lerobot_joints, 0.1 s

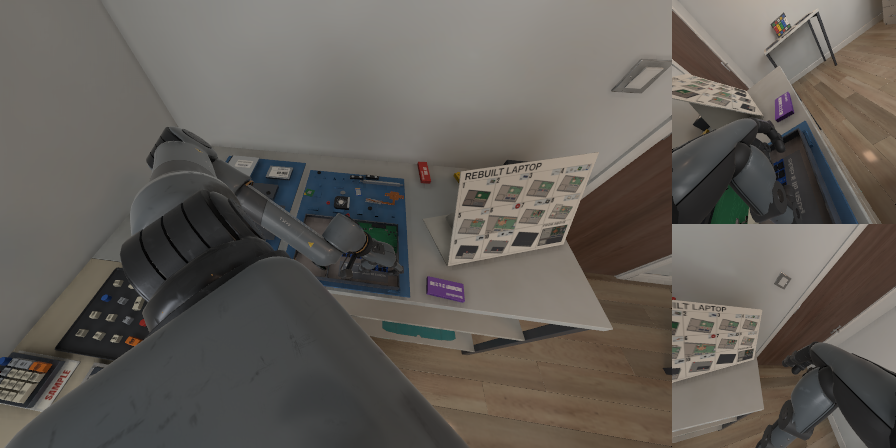R joints 59 74 -26 98 -108 87 -149, 581 -242 430, 0 0 -100, 100 0 0, 96, tips 17 -13 122, 29 106 123, 6 107 125, -18 107 121. L joints 13 80 -68 131 6 -27 51, 376 167 35, 2 -3 -100, -75 66 -3, 29, tips 17 -15 108, 27 -78 109, 6 -44 75, -13 -40 67. Torso joints 738. Base. Head 48 55. Camera 99 53 662, 39 43 -82, 74 -68 0
{"right_j1.pos": 58.9, "right_j2.pos": 74.4, "right_j3.pos": -26.2, "right_j4.pos": 98.3, "right_j5.pos": -107.6, "right_j6.pos": 87.5, "right_j7.pos": -148.5, "right_grip.pos": 100, "right_thumb_x.pos": 16.8, "right_thumb_y.pos": -12.7, "right_thumb_z.pos": 121.9, "right_index_x.pos": 29.1, "right_index_y.pos": 106.0, "right_index_z.pos": 123.5, "right_middle_x.pos": 5.6, "right_middle_y.pos": 107.0, "right_middle_z.pos": 124.6, "right_ring_x.pos": -18.0, "right_ring_y.pos": 106.8, "right_ring_z.pos": 121.1, "left_j1.pos": 13.1, "left_j2.pos": 79.8, "left_j3.pos": -68.4, "left_j4.pos": 130.9, "left_j5.pos": 6.3, "left_j6.pos": -27.4, "left_j7.pos": 50.8, "left_grip.pos": 30, "left_thumb_x.pos": 16.8, "left_thumb_y.pos": -15.4, "left_thumb_z.pos": 108.0, "left_index_x.pos": 26.8, "left_index_y.pos": -77.6, "left_index_z.pos": 108.9, "left_middle_x.pos": 5.6, "left_middle_y.pos": -43.7, "left_middle_z.pos": 74.6, "left_ring_x.pos": -13.1, "left_ring_y.pos": -40.3, "left_ring_z.pos": 66.9, "t1.pos": 737.5, "forward.pos": 0.0, "left.pos": 0.0, "turn_left.pos": 0.0, "pan.pos": 47.5, "tilt.pos": 54.7}

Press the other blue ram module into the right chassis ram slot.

{"right_j1.pos": 58.9, "right_j2.pos": 74.4, "right_j3.pos": -26.2, "right_j4.pos": 98.3, "right_j5.pos": -107.6, "right_j6.pos": 87.5, "right_j7.pos": -148.5, "right_grip.pos": 100, "right_thumb_x.pos": 16.8, "right_thumb_y.pos": -12.7, "right_thumb_z.pos": 121.9, "right_index_x.pos": 29.1, "right_index_y.pos": 105.9, "right_index_z.pos": 123.5, "right_middle_x.pos": 5.6, "right_middle_y.pos": 107.0, "right_middle_z.pos": 124.6, "right_ring_x.pos": -18.0, "right_ring_y.pos": 106.8, "right_ring_z.pos": 121.1, "left_j1.pos": 12.5, "left_j2.pos": 79.1, "left_j3.pos": -68.3, "left_j4.pos": 129.8, "left_j5.pos": 5.6, "left_j6.pos": -26.9, "left_j7.pos": 50.8, "left_grip.pos": 30, "left_thumb_x.pos": 16.9, "left_thumb_y.pos": -15.2, "left_thumb_z.pos": 108.0, "left_index_x.pos": 26.7, "left_index_y.pos": -77.7, "left_index_z.pos": 108.9, "left_middle_x.pos": 5.6, "left_middle_y.pos": -43.8, "left_middle_z.pos": 74.0, "left_ring_x.pos": -13.2, "left_ring_y.pos": -40.3, "left_ring_z.pos": 67.0, "t1.pos": 737.5, "forward.pos": 0.0, "left.pos": 0.0, "turn_left.pos": 0.0, "pan.pos": 47.4, "tilt.pos": 54.7}
